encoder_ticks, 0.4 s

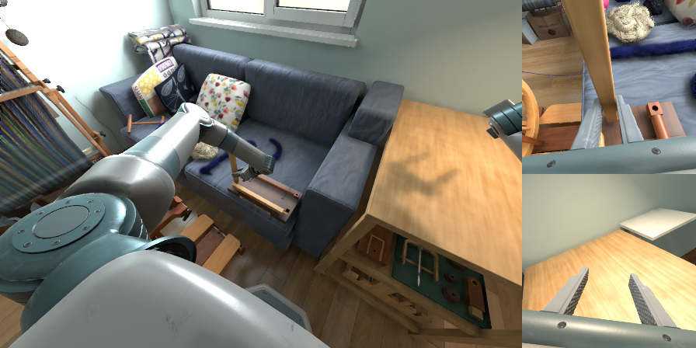R joints 73 32 -59 76 11 -74 -97, 933 -377 984, 82 -41 -39, -54 -78 -31, 70. L joints 77 37 -125 85 54 -89 -26, 587 488 585, 2 74 -67, 100 -3 0, 24. Torso joints 578. Base. Head 32 49. Camera 123 41 1301, 56 35 -75, 52 -85 0
2883,2411,1377,2909,2173,1206,945,70,2922,2474,630,3020,2659,1036,1753,24,578,0,0,2048,2407,2602

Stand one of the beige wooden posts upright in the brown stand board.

2883,2410,1377,2909,2173,1206,945,70,2906,2465,631,3000,2652,1047,1755,14,578,0,0,2048,2405,2602
